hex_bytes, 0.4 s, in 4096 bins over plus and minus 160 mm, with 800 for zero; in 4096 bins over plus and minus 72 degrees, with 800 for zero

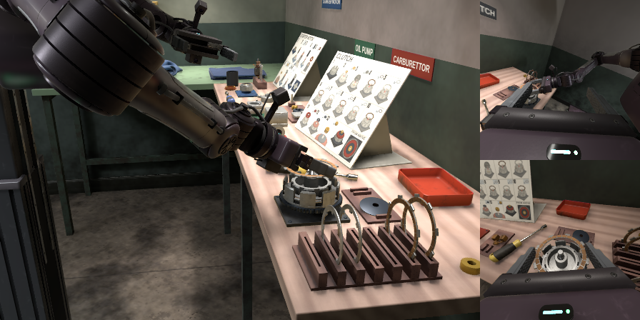R 137 312 796, 75 50 43, 49 0 -87, 100. L -70 117 991, 39 7 -92, -88 -25 -39, 110. Base. Camera 388, 0 36 93, 100 1 0

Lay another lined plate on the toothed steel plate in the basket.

7B47FB84780680480B2EB800800800800800800000800800800
